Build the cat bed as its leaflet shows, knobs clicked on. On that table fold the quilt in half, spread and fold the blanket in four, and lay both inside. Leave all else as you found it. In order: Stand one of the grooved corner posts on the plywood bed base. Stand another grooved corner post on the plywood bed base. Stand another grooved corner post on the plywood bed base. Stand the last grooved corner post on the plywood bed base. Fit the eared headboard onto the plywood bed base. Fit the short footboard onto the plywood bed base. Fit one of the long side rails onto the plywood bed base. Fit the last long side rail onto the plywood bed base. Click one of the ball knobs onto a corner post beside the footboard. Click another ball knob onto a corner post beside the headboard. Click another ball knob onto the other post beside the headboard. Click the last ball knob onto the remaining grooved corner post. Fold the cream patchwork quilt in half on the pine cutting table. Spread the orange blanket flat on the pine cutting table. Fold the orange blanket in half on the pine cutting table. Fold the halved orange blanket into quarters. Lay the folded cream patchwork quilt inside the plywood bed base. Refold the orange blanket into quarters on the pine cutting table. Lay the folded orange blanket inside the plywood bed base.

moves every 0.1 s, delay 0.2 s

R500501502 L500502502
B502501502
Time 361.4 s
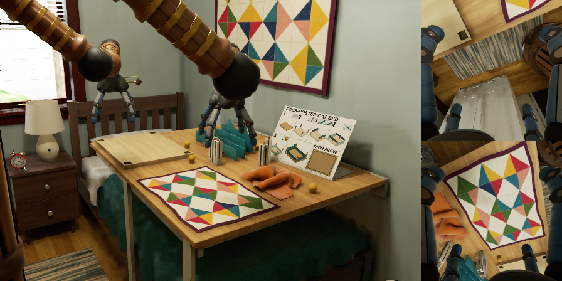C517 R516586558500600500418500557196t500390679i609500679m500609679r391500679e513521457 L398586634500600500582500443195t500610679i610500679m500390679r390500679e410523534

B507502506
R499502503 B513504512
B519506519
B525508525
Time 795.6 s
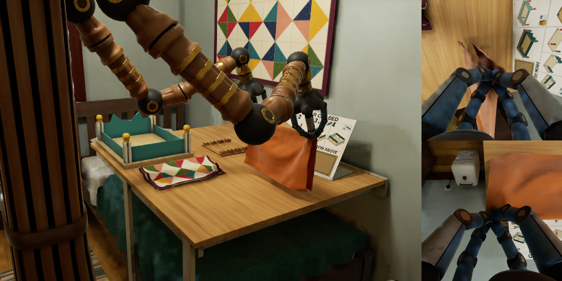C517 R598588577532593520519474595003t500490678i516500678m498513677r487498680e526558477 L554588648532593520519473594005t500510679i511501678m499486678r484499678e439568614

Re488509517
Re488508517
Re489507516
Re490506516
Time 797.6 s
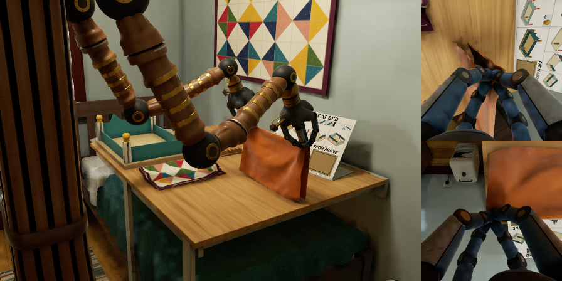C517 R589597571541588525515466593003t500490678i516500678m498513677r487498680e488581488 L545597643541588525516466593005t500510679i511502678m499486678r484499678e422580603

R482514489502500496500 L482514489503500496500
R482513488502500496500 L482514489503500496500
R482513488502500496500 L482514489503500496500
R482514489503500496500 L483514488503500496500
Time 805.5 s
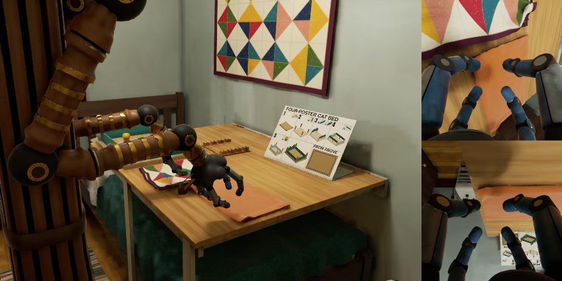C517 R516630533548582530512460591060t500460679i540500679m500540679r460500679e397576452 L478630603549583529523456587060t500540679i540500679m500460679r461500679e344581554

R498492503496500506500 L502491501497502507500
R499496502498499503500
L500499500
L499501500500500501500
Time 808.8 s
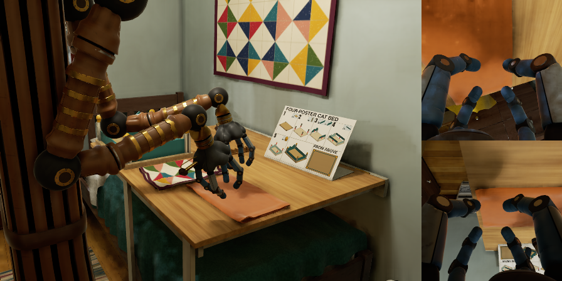C517 R514624535536591522517470594060t500460679i540500679m500540679r460500679e407581457 L534626596530595493536495593060t500540679i540500679m500460679r461500679e412585592

L512498520499499505500e523486530
L510498522499498505500e521485530
L507499524500497505500e519484529
L505499526501497505500e517483529
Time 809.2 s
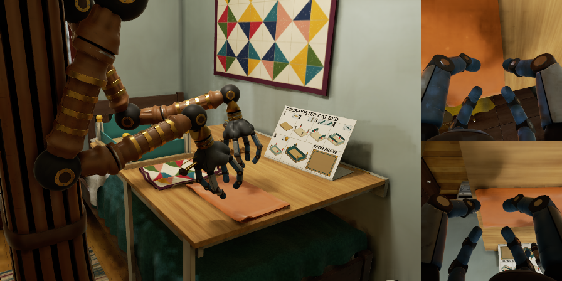C517 R514624535536590523517470594060t500460679i540500679m500540679r460500679e407582457 L540625604523597492534500594060t500540679i540500679m500460679r461500679e422580605

L503498527501497506500e516483528
L501498528501497506500e515483527
L500498528501497505500e512483525
L498498527501496505500e511483524
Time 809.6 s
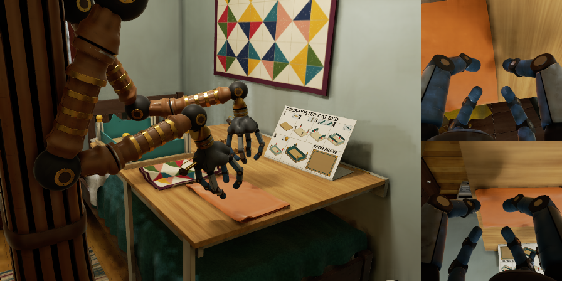C517 R514624535536590523517470594060t500460679i540500679m500540679r460500679e406581457 L541625615515599495530501595060t500540679i540500679m500460679r461500679e427574613

L497497526501496505500e510483522
L497497525501496505500e509484520
L496497523501497504500e508485518
L495498521501497504500e506487517
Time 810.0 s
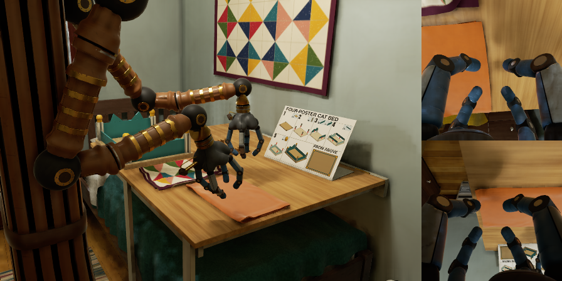C517 R514624535536590523517470594060t500460679i540500679m500540679r460500679e406581457 L541623629507600497524501597060t500540679i540500679m500460679r461500679e432566625

L496497519501497503500e505488515
L496498515501497503500e505489512
L496498512501498502500e504491509
L497499509501498501500e503493507
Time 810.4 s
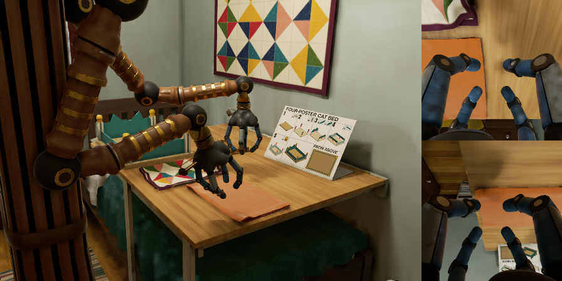C517 R514624535536590523517470594060t500460679i540500679m500540679r460500679e406581457 L539622637502600499519501598060t500540679i540500679m500460679r461500679e434561631

L498499506501499501500
hold
hold
hold
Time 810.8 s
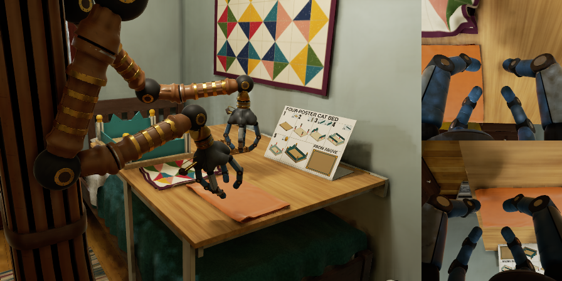C517 R514624535536590522517470594060t500460679i540500679m500540679r460500679e406581457 L538622641500600500518500598060t500540679i540500679m500460679r461500679e435560633

hold
hold
L499500499
hold
L499500498
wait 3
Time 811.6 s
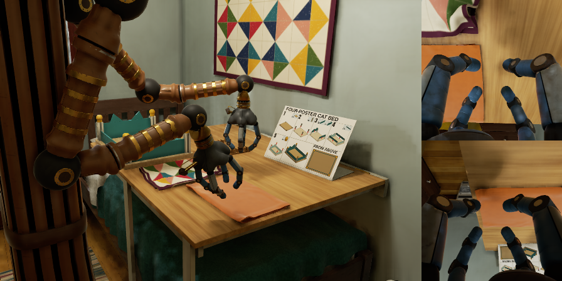C517 R514624535536590522517470594060t500460679i540500679m500540679r460500679e406581457 L538622640500600500518500598060t500540679i540500679m500460679r461500679e434560633

hold
R498500503500500501500
R495500509501499502500
R492500516503497503500
R489500524504496504500e509505509
R487499530505495504500e511506512
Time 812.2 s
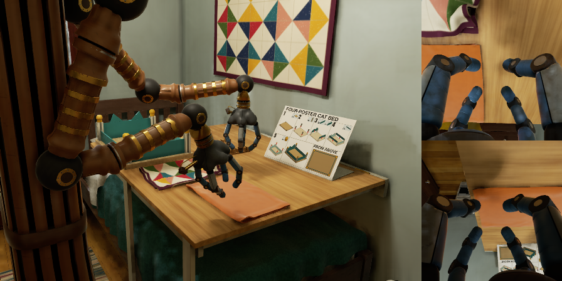C517 R513624538534591524516469594060t500460679i540500679m500540679r460500679e408582458 L538622640500600500518500598060t500540679i540500679m500460679r461500679e434560633

R485496535505494505500e514507512 L499500500
R483494538506494506500e518507514
R484492540507495506500e520507516
R486489541507495506500e522508519
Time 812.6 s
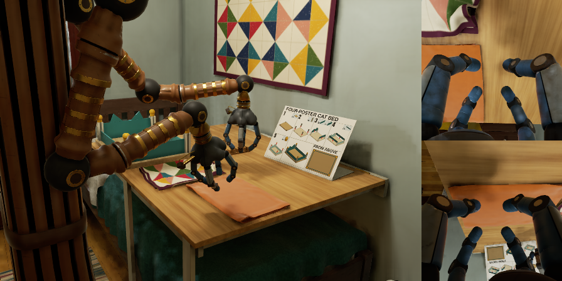C517 R507623553526591533511463592060t500460679i540500679m500540679r460500679e413584463 L538622640500600500518500598060t500540679i540500679m500460679r461500679e434560633

R489485541506496506500e525508522
R493483540506498505500e527507522
R496482538506499505500e529506521
R496482535505499505500e531506520
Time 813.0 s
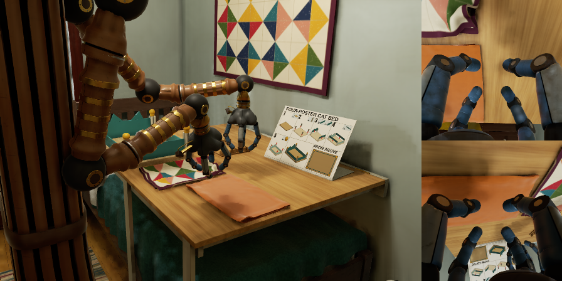C517 R502617572516589542509456589060t500460679i540500679m500540679r460500679e423588471 L538622641500600500518500598060t500540679i540500679m500460679r461500679e434560633

R496482532504498504500e534505519
R496484529503498504500e536504517
R497486525502498504500e538503514
R497490520501498504500e540501511
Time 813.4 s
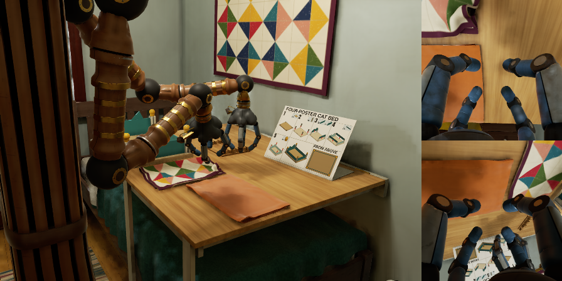C517 R500609588509587548510451587060t500460679i540500679m500540679r460500679e437590479 L538622641500600500518500598060t500540679i540500679m500460679r461500679e434560633

R497494515499498503500
R497497509497498503500
R497502504495498502500e542498503
R499506498494499502500e543496498
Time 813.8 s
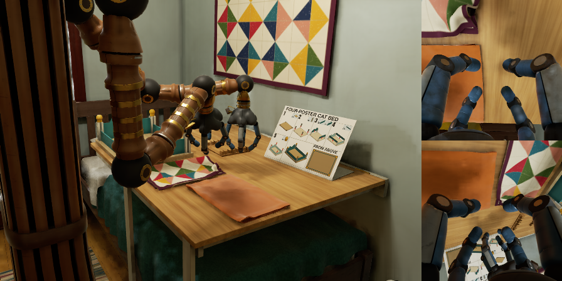C517 R499605597504588547511453588060t500460679i540500679m500540679r460500679e452590482 L538622641500600500518500598060t500540679i540500679m500460679r461500679e434560633

R501512492492499502500e545495494
R501515487491499502500e543494492
R501517483491500501500e541493490
R503519479490501501500e539492488
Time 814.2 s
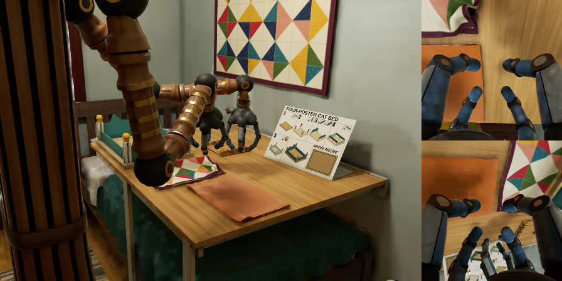C517 R498608596501593537510463592060t500460679i540500679m500540679r460500679e467588480 L538622641500600500518500598060t500540679i540500679m500460679r461500679e434560633

R504520476490501501500e537491488
R505520474489501501500e534491488
R505520473489501501500e530491489
R504519473490502500500e526491489
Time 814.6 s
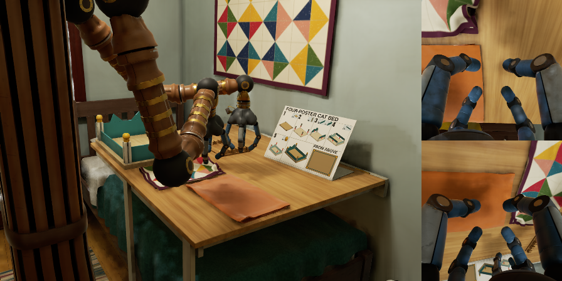C517 R500617586500597523512477597060t500460679i540500679m500540679r460500679e480585474 L538622641500600500518500598060t500540679i540500679m500460679r461500679e434560633

R504518473491502500500e522492489
R504516475492501501500e518493491
R503513478493501500500e515494494
R502510482494502500500e512495496
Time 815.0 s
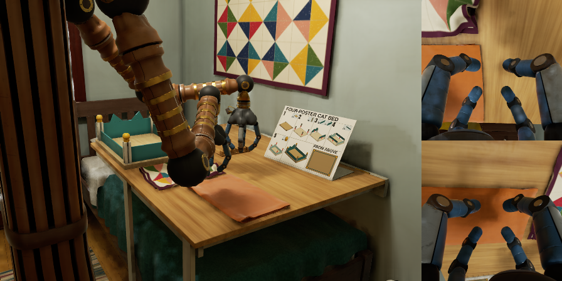C517 R501625574500600509515491598060t500460679i540500679m500540679r460500679e488582467 L538622640500600500518500598060t500540679i540500679m500460679r461500679e434560633

R502508486495501500500e509496498
R501506491497500500500e506497500
R500503495498500500500
hold
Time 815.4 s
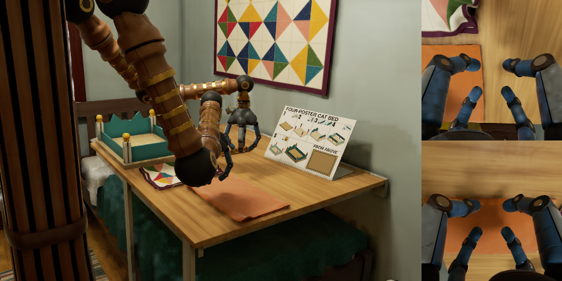C517 R503629567500600501517499599060t500460679i540500679m500540679r460500679e491581465 L538622640500600500518500598060t500540679i540500679m500460679r461500679e434560633

hold
R499502500t500498500i502500500m500502500r498500500 L502502494t500502500i502500500m500498500r498500500
R499504500t500494500i507500500m500507500r493500500 L505504488t500507500i507500500m500493500r493500500
R499506499t500494500r494500500 L508506481
